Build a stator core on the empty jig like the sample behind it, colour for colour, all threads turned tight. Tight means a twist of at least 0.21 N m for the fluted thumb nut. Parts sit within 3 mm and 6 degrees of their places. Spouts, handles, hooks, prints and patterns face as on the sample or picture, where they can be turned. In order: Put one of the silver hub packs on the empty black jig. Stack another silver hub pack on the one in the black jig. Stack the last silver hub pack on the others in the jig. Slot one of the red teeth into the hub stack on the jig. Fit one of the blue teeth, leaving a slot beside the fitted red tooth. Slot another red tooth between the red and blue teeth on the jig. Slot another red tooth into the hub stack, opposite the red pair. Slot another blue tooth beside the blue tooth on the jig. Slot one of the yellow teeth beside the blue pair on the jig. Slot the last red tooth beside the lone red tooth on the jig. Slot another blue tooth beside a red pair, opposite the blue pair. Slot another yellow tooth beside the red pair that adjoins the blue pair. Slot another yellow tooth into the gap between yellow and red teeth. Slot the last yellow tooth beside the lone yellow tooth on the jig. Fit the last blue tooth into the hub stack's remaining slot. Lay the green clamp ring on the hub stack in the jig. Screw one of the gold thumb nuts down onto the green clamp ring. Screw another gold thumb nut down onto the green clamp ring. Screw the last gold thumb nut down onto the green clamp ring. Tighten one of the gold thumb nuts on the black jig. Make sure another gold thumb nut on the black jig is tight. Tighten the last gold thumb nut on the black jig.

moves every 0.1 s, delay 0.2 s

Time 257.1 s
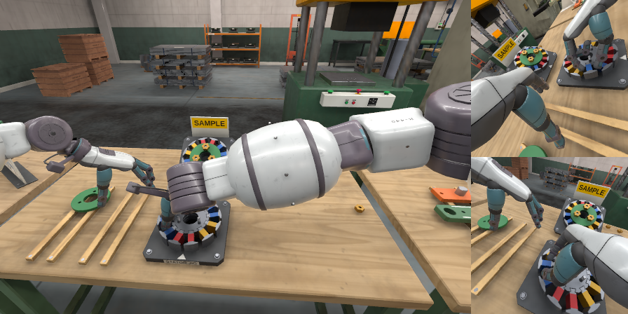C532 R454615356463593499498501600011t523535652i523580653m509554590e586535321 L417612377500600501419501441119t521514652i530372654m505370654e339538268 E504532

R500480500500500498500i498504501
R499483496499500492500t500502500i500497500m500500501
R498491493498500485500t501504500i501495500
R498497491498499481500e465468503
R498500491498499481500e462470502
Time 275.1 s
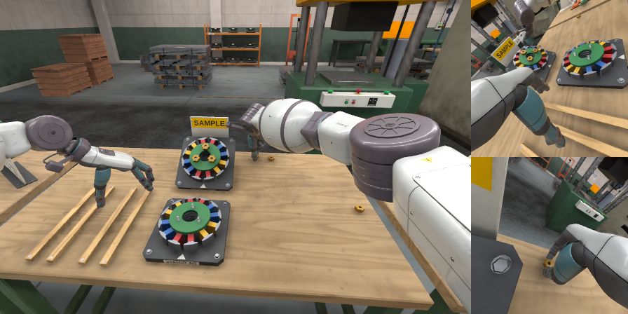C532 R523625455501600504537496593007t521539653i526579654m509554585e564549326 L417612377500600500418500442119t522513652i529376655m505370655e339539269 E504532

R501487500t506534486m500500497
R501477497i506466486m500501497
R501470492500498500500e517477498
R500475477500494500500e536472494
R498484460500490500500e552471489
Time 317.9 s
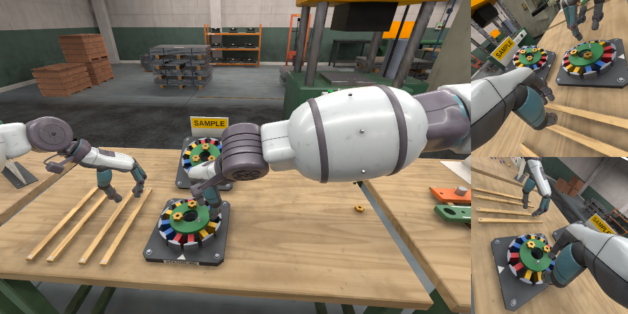C532 R484604355497600504439495579021t521529653i522587655m508554593e609523310 L417613377500600500418500442031t522468653i534417655m509416654e339539269 E504532

R566507512499490500500e547504462
R566505513500490500500e541504463
R567509512499490500500e539509463
R566507513500489500500e533512466
R566508512499489499500e531518467
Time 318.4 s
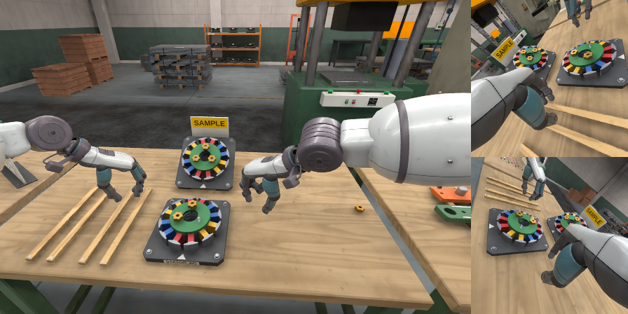C532 R518606362496600503426495567021t521529653i522587655m508554593e635525290 L417613377500600500418500442031t522468653i534417655m509416654e339539269 E504532

R565507513500490499500e527521470
R565508512500490500500e523521472
R566508512500489500500e519520475
R566508512499489499500e515518479
R566508513499490499500e511518484
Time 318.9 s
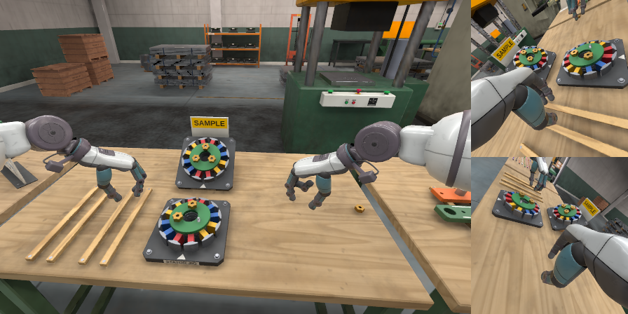C532 R552610368495600503415494553021t521529653i522587655m508554593e650534273 L417612377500600500418500442031t522468653i534417655m509416654e339539268 E504532

R565507513500490499500e508516488
R565509512500489499500e505512492
R563509512500490499500e502511497
R558511511499491499500e499510502
R539516507499494499500e498508503
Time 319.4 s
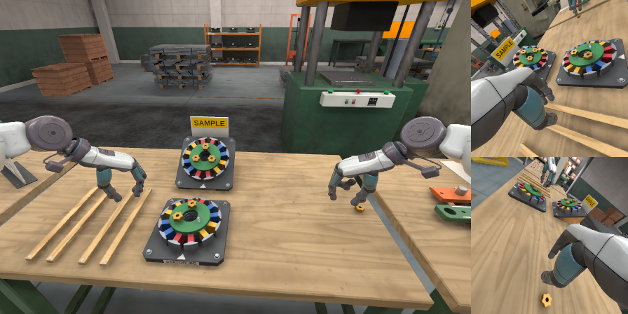C532 R585613374495600502407494536021t521529653i522587655m508554593e656543265 L417612377500600500418500442031t522468653i534417655m509416654e339539268 E504532

R518517504500497499500
R504512502
R500505500500499499500
hold
hold
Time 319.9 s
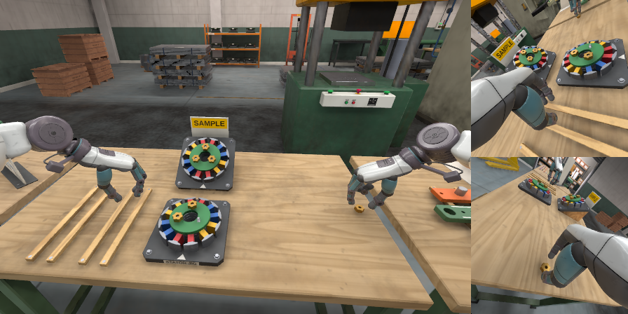C532 R599620376495600501405495529021t521529653i522587655m508554593e656547266 L417613377500600500418500442031t522468653i534417655m509416654e339539269 E504532

hold
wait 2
R500501501500498500500
R500502501500495500500
R500503501500492500500
R500504502500491500500
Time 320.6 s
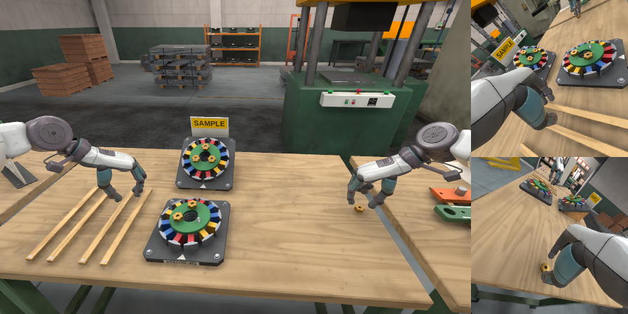C532 R599620377495600501404495527021t521529653i522587655m508554593e655547266 L417613377500600500418500442031t522468653i534417655m509416654e339539269 E504532

R500508501500493500500
R500511501500496499500
R500511500
R500508500
hold
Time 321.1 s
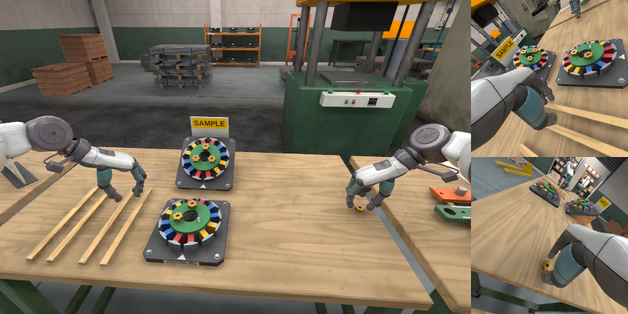C532 R599624377496600501401495516021t521529653i522587655m508554593e653549270 L417613377500600500418500442031t522468653i534417655m509416654e339539269 E504532

R500502500
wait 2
Rt500504500i501495500
Rt500506500i501493500
hold
Rt500505500i500494500
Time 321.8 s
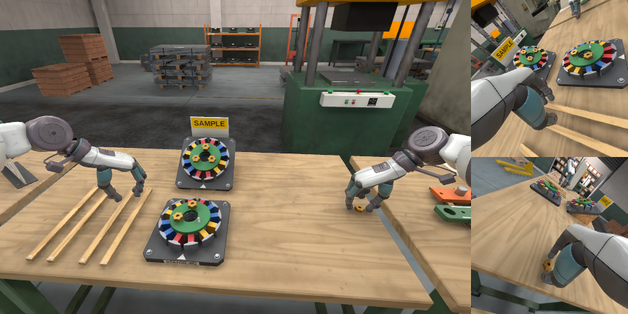C532 R599625377496600501401496516021t521529653i522586655m508554593e653550270 L417613377500600500418500442031t522468653i534417655m509416654e339539269 E504532

Rt500504500i500494500
Rt500505500i501494500
Rt500507498i501492498
Rt502521494i504480493m500500497
Rt504533488i506468486m500499496
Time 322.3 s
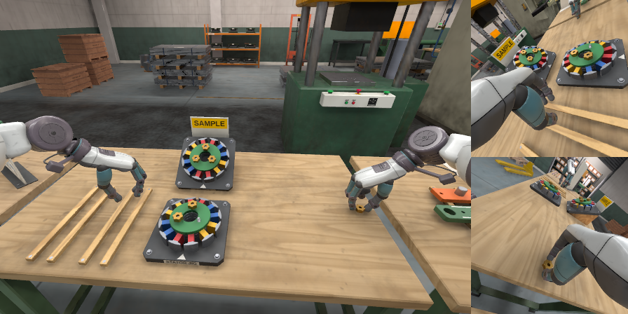C532 R599625377496600501401496516011t521534654i523578656m508554593e653550270 L417613377500600500418500442031t522468653i534417655m509416654e339539269 E504532

Rt504537486i506466484
Rt505538485i507465484m500500496
Rm500500496
Rm500500496
Rm500500496
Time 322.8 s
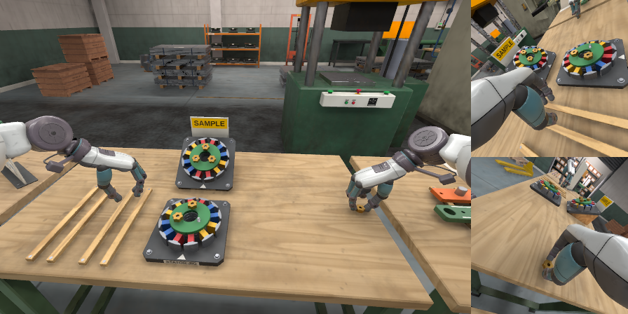C532 R599625377496600501401496516008t521536653i524576655m508554588e653550270 L417613377500600500418500442031t522468653i534417655m509416654e339539269 E504532

hold
Rm500500496
R500496500
R500488500m500501497e501493499
R492477499e501488500
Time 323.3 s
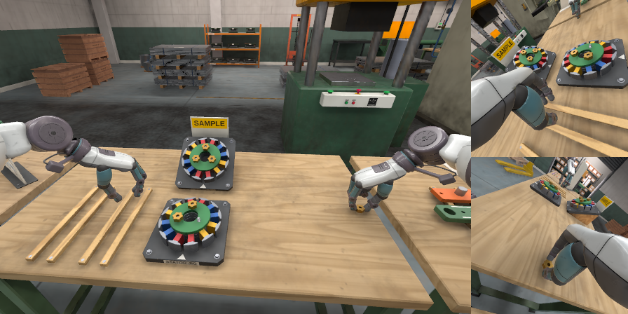C532 R599625377496600501401496516008t521536653i524576655m508554582e653550270 L417613377500600500418500442031t522468653i534417655m509416654e339539269 E504532

R479469497500501500500e502487497
R462470493500503500500e501487499
R448479491500504500500e499489502
R439489489500504501500e496490506
R436495488500504501500e494492509
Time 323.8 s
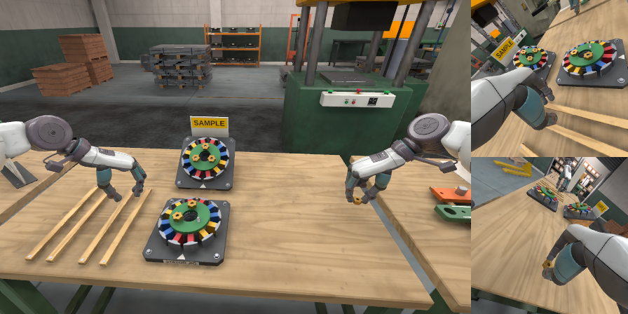C532 R591614376496600501402496518009t521536653i524576655m509555579e653545269 L417612377500600500418500442031t522468653i534417655m509416654e339539269 E504532

R436492489500504501500e493491510
R436494488500504500500e489492516
R436492488500504501500e487489518
R436492488500505501500e486487518
R437493488500505501500e482487522
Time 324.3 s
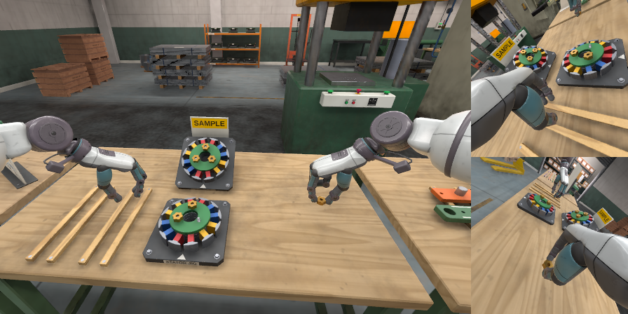C532 R560610370496600501403496525009t521536653i524576655m508555579e650540275 L417613377500600500418500442031t522468653i534417655m509416654e339539269 E504532

R436492489501504501500e479485524
R437495488500504500500e475483526
R436491489501504500500e473478526
R437493488500504501500e468478528
R437495487500504501500e465478528
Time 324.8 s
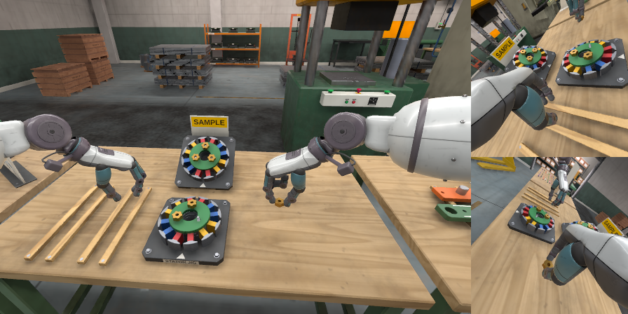C532 R527606364496600501406496533009t521536653i524576655m508555579e640531286 L417612377500600500418500442031t522468653i534417655m509416654e339538268 E504532

R437493489500505501500e461476528
R436494488501505500500e455477529
R438496489501504500500e454478527
R441501489501504500500e452484526
R453506492500503501500e462491520
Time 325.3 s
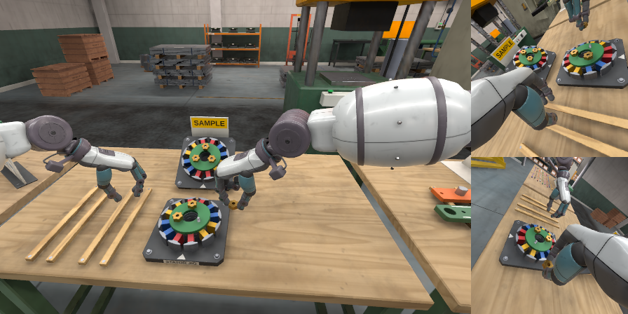C532 R495603358496600502409496540009t521536653i524576655m508555579e620520301 L417612377500600500418500442031t522468653i534417655m509416654e339538268 E504532

R471511495500502501500
R489511498
R498507499
hold
hold
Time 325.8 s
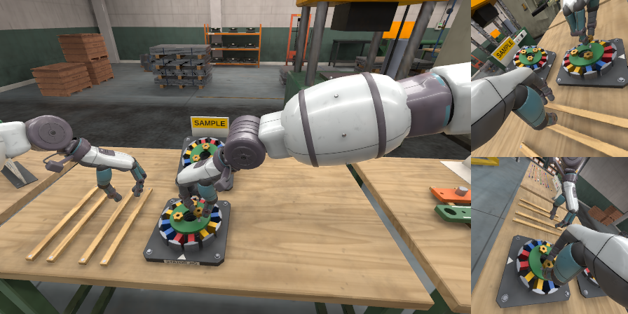C532 R475606355496600502410496544009t521536653i524576655m508555579e604516310 L417613377500600500418500442031t522468653i534417655m509416654e339539268 E504532

hold
hold
hold
hold
R500500500499500499500
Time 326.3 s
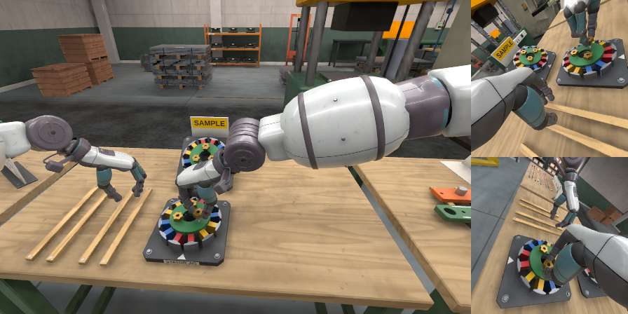C532 R475607355496600502410495544009t521536653i524576655m508555579e604516311 L417612377500600500418500442031t522468653i534417655m509416654e339539268 E504532

R499501499498500498500
R499501499497500497500
R499502499497500497500
R499503500
R500505500500501499500
R500505500500506499500
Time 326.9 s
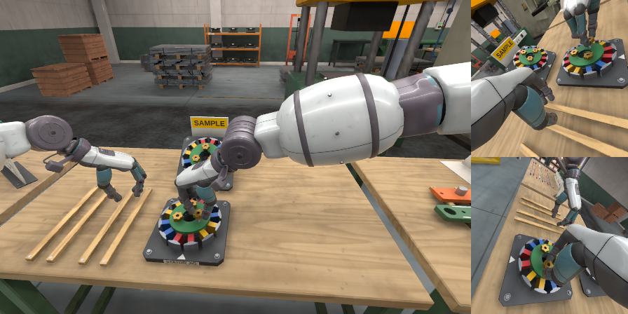C532 R475607354499600499410500544009t521536653i524576655m509555579e602516311 L417612377500600500418500442031t522468653i534417655m509416654e339539269 E504532

R500503500500512499500e494490500
R500504500500519499500
R501504500500526500500e492492501
R501504500500529500500e492498503
R501504500500529500500e491504505
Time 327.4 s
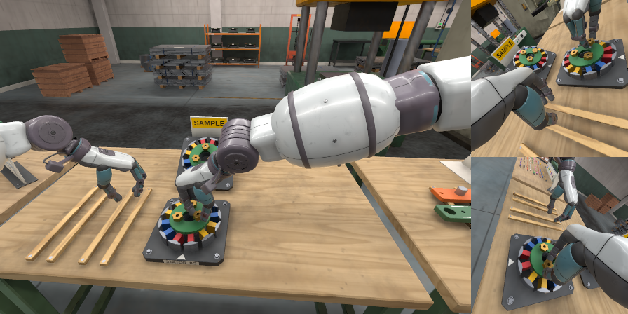C532 R474609354500600498418501557009t521536653i524576655m508555579e599513312 L417612377500600500418500442031t522468653i534417655m509416654e339539269 E504532

R501504500500524500500e491504505
R501503500501517500500
R500500501501509499500
R500498500
R500498500
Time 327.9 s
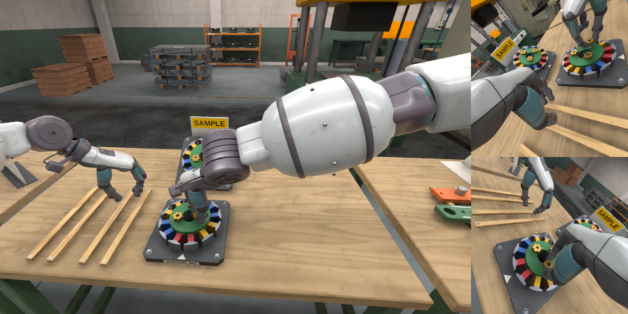C532 R475609354498600498449501586009t521536653i524576655m509555579e596513313 L417612377500600500418500442031t522468653i534417655m509416654e339539269 E504532

hold
hold
hold
hold
hold
hold
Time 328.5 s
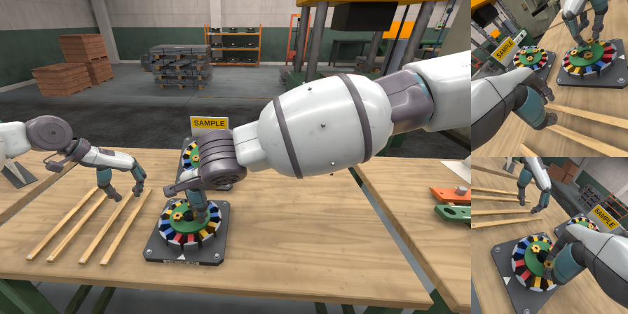C532 R475608354499600499452501588009t521536653i524576655m509555579e595513313 L417612377500600500418500442031t522468653i534417655m509416654e339539269 E504532

R500497500500496500500
R500495500500490500500
R500495500499481500500
R500498500499475500500e508495495
R500499501500472501500
R500498500500471501500e504490495
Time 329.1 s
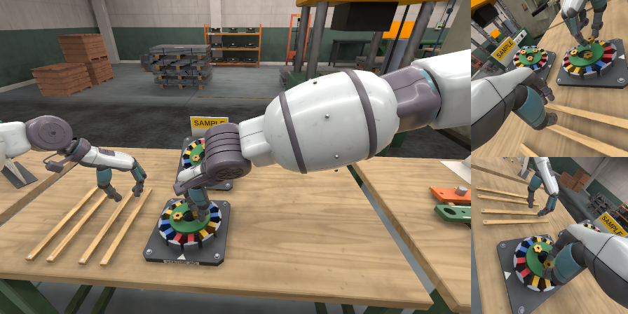C532 R474607354500600498437502577009t521536653i524576655m508555579e597512313 L417612377500600500418500442031t522468653i534417655m509416654e339539269 E504532

R500499501500476501500
R499498501500482501500
R500500500499490500500
Re501501500
hold
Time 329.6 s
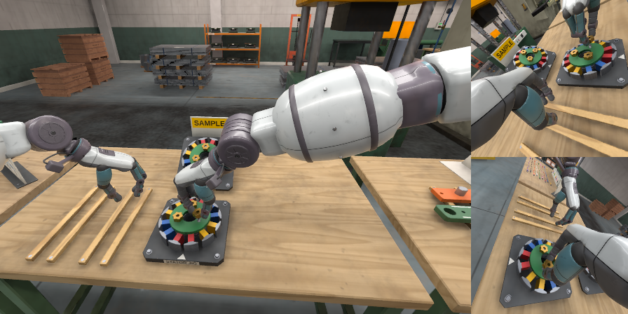C532 R474606354500600499411501546009t521536653i524576655m508555579e599510311 L417612377500600500418500442031t522468653i534417655m509416654e339539269 E504532

Rt507537485m500501499
hold
hold
hold
R500502500
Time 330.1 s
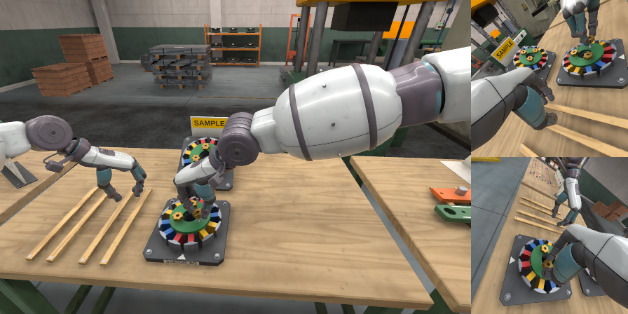C532 R474606354500600498411501545009t523536653i524576655m509556579e599511311 L417612377500600500418500442031t522468653i534417655m509416654e339539269 E504532

R500505499
R500506499t503537485
R501506499500501500500
R501505500500505500500
R500504500500511500500
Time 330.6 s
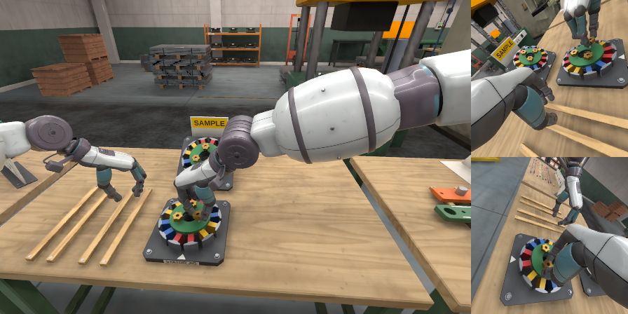C532 R474608354500600498411501545009t524536653i524576655m509556579e599512311 L417612377500600500418500442031t522468653i534417655m509416654e339539269 E504532

R500503499500519500500e499502501
R500504499500526500500e500510503
R501504500500529500500
R500503501500529500500
R500503501500524499500t503537485
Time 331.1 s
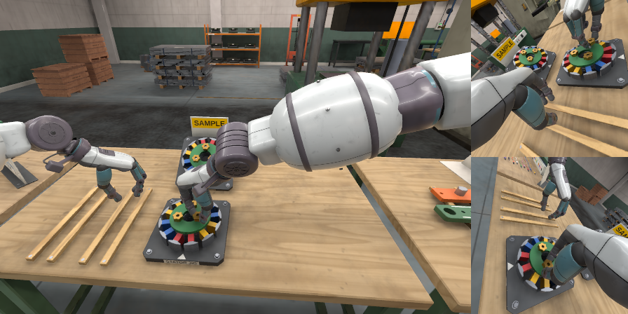C532 R475609354499600498428501569009t523536653i524576655m509556579e599512312 L417612377500600500418500442031t522468653i534417655m509416654e339539269 E504532

R500503500501517499500
R500500500501509499500
R500498500500504500500e497495500
R500498500
R500498500
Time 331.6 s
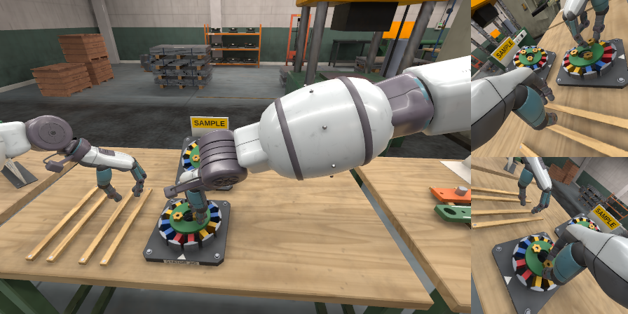C532 R475609354499600498452501588009t523536653i524576655m509556579e596514314 L417612377500600500418500442031t522468653i534417655m509416654e339539269 E504532

hold
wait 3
Rt502537486
hold
hold
R500497500500495500500
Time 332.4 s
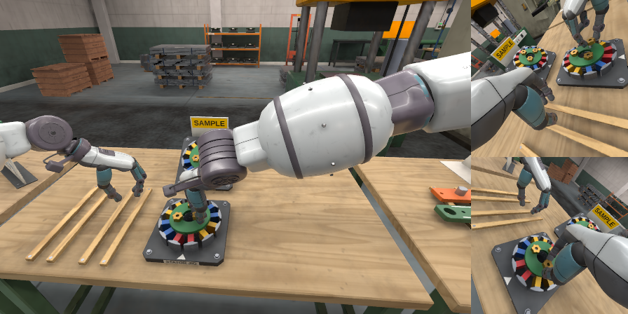C532 R474608354499600498452501588009t523536653i524576655m509556579e595513314 L417612377500600500418500442031t522468653i534417655m509416654e339539269 E504532

R501495500500489500500
R501495500500481500500
R501498500500475500500e508497495
R500499500500472500500
R500499501500472501500e501490496
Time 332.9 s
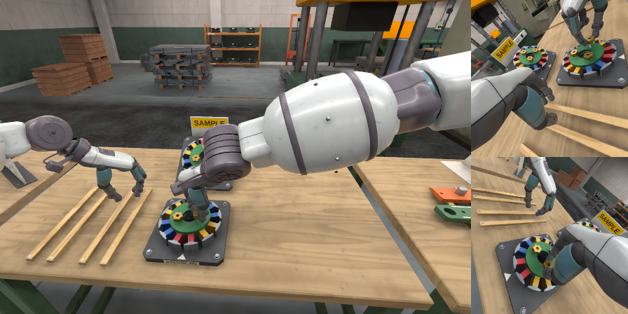C532 R475607354500600498440501580009t521536653i524576655m509556579e598512312 L417612377500600500418500442031t522468653i534417655m509416654e339539269 E504532

R499498501500476501500
R499498501500482501500
R500500500499490500500
Rt506537485
hold
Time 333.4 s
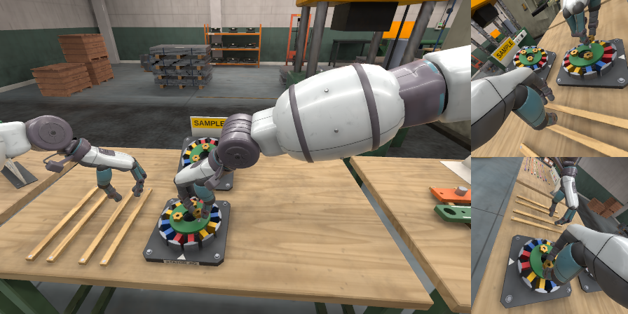C532 R475606354500600499412501548009t520536653i524576655m509556579e600511311 L417613377500600500418500442031t522468653i534417655m509416654e339539269 E504532

hold
hold
hold
hold
R500503500
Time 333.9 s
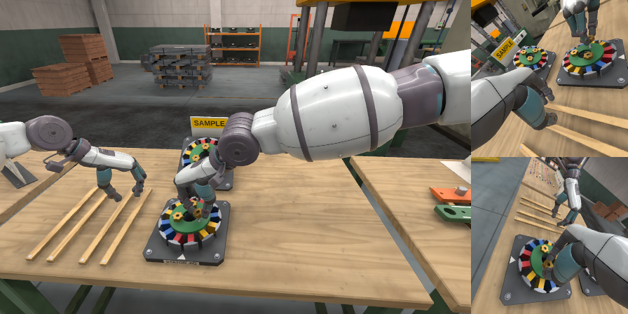C532 R475606354500600498411501545009t521536653i524576655m509556579e600512311 L417612377500600500418500442031t522468653i534417655m509416654e339539269 E504532

R500506499
R499507499
R499506500e498500501
R500505500500505500500e496494500
R500504500500511500500e495493500
R500504499500520500500e501504501
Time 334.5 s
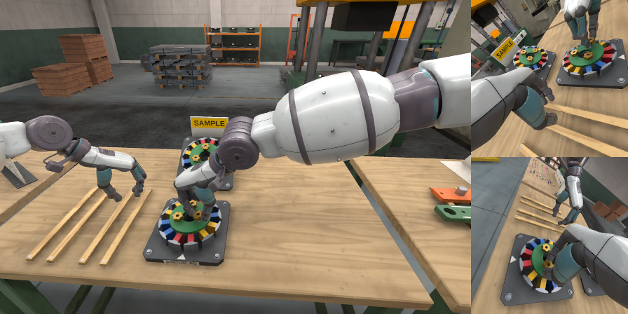C532 R474608354500600498411501545009t521536653i524576655m509556579e599513312 L417612377500600500418500442031t522468653i534417655m509416654e339539269 E504532

R501504499500526499500e502512503
R501504500500529499500e497512505
R500504501500529500500e491508506
R500504501500524500500e491503505
R500504500501517500500
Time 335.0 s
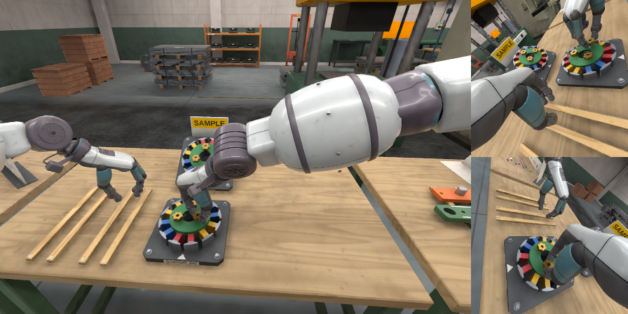C532 R474609354500600498431501572009t521536653i524576655m509556579e599514313 L417612377500600500418500442031t522468653i534417655m509416654e339539269 E504532

R501501500501509499500
R501498500500504499500
hold
hold
hold
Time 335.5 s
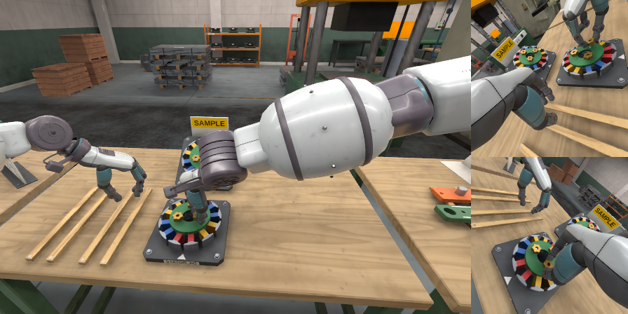C532 R475609354499600498452501588009t521536653i524576655m509556579e596514314 L417612377500600500418500442031t522468653i534417655m509416654e339539269 E504532

hold
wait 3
R500497500500495500500
R500495500500489500500
R500495500500481500500
R500497500500475500500e510494494
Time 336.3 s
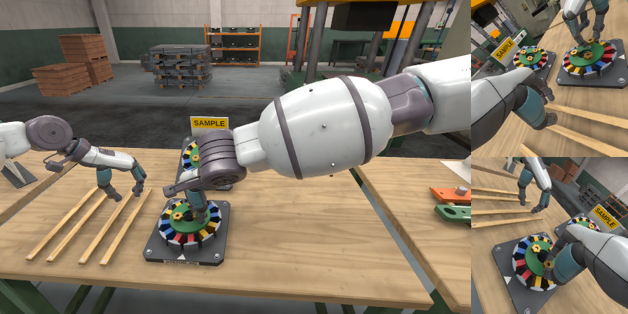C532 R475608354499600498450501587009t521536653i524576655m509556579e596514313 L417612377500600500418500442031t522468653i534417655m509416654e339539268 E504532

R501499500500472500500
R500499501500472501500e502491496
R499499501499476501500
R500498501499482501500
R500500500499490500500
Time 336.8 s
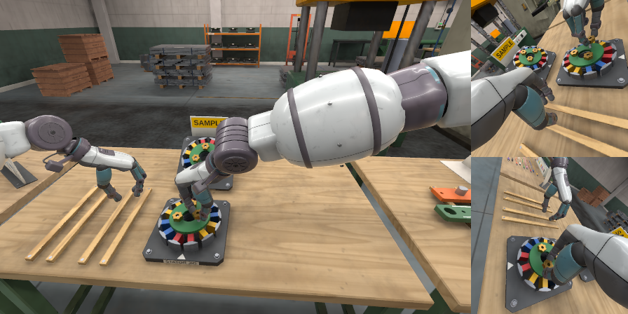C532 R474607353501600499419501559009t521536653i524576655m509556579e599511311 L417612377500600500418500442031t522468653i534417655m509416654e339538268 E504532

hold
R500500500
hold
R500500500500500501500
hold
R501500500500500500500
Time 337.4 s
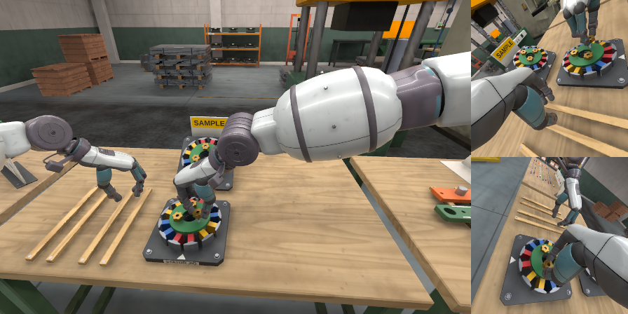C532 R474606354501600498410501545009t521536653i524576655m509556579e600513311 L417612377500600500418500442031t522468653i534417655m509416654e339539269 E504532

Re497496500
hold
hold
R499503501
R500506503
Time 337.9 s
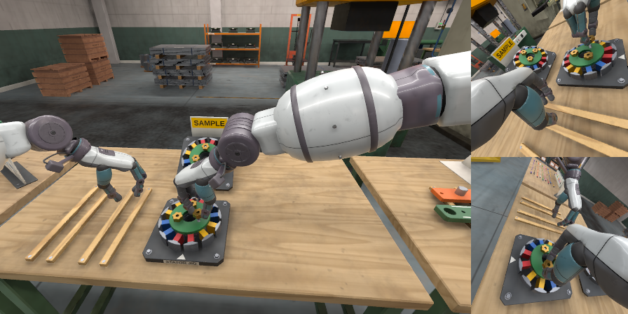C532 R474606354500600498410501544009t521536653i524576655m509556579e600512311 L417612377500600500418500442031t522468653i534417655m509416654e339539269 E504532

R500508503
R500506501500501500500
R500504499500505500500
R500504499500511500500
R500503499500520500500e499502501
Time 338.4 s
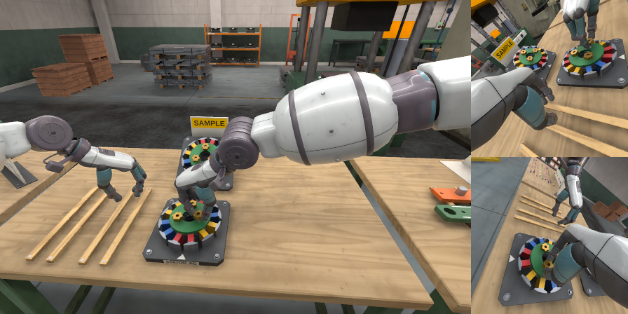C532 R474609355500600498411501545009t522536653i524576655m509556579e600514312 L417613377500600500418500442031t522468653i534417655m509416654e339539268 E504532

R501502500500526499500e500511503
R501501500500529500500
R501500500501528500500e492503504
R500500500501524500500
R500499500501517499500
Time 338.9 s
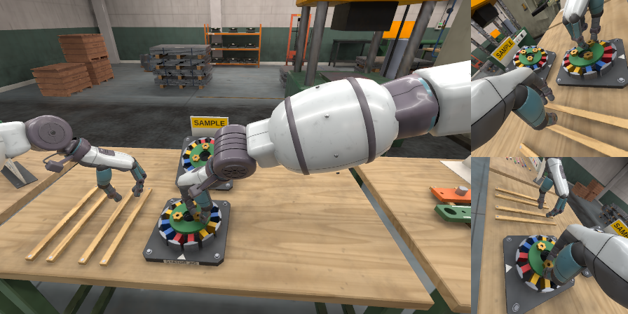C532 R474610354499600497431501573009t522536653i524576655m509556579e599516313 L417612377500600500418500442031t522468653i534417655m509416654e339538268 E504532

R500497500500509499500
R500494500
hold
R500494500
hold
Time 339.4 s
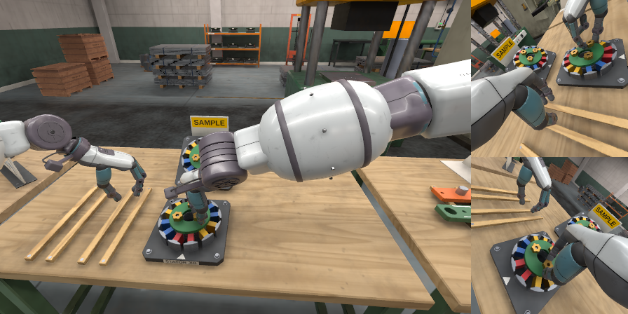C532 R475609354499600499452501588009t522536653i524576655m509556579e596516314 L417612377500600500418500442031t522468653i534417655m509416654e339538268 E504532

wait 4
R500497500t502520494i503482494
R500499500t499500500i500499500
R500499500t500499500i500501500
hold
Rt500501499i500501499
R500501499500498500500t501500500
R502502494500483500500t500497500i499505500m500500501e511498495
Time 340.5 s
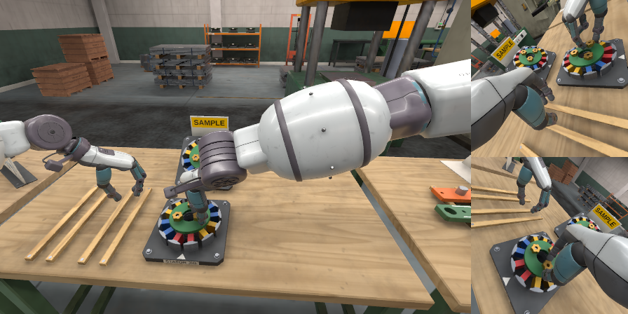C532 R475609355499600499452500588013t521533654i524577655m509556579e596516314 L417612377500600500418500442031t522468653i534417655m509416654e339538268 E504532

R503502488501467501500t501494500i499509500m500501504e518496491
R505502486502463501500t500495500i499509500m500498508e516486489
R505502487502468502500t500498500i499506500m500498510e508484491
R504502490501473502500m500498509e505486493
R503501492500475502500i500499500m500500503e506497496
